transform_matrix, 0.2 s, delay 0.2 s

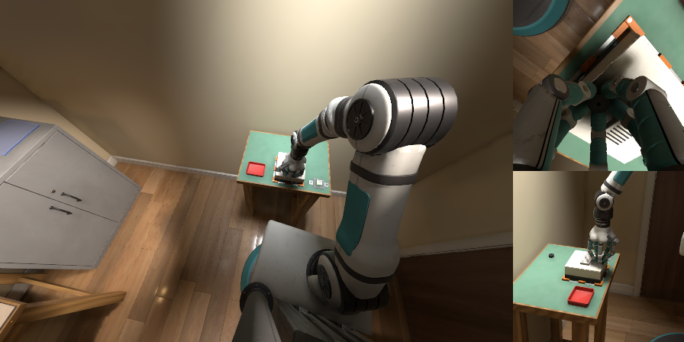R 474 178 83, 0 0 -100, 100 -4 0, 20, tips 0 -18 146, 17 -5 146, 11 14 146, -11 14 146, -17 -5 146. Camera 6 209 834, 48 16 -86, 31 -95 0
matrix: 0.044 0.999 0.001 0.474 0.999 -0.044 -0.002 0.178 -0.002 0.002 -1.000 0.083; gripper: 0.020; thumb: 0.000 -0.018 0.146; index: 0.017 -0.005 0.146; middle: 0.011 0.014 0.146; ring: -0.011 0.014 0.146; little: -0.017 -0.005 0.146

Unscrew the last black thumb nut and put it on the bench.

matrix: -0.730 0.683 0.001 0.473 0.683 0.730 -0.001 0.177 -0.002 0.000 -1.000 0.084; gripper: 0.005; thumb: 0.000 -0.010 0.142; index: 0.006 -0.002 0.141; middle: 0.004 0.005 0.140; ring: -0.004 0.006 0.140; little: -0.005 -0.001 0.140
